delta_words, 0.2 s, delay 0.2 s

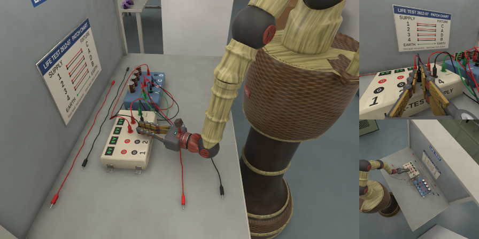R -148 642 641, -91 7 40, 40 -1 91, 11. Base. Camera 730, 0 68 73, 100 0 0

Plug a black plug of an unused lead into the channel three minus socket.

R up 2 near 1 tipaway 0 open 11 B500500500
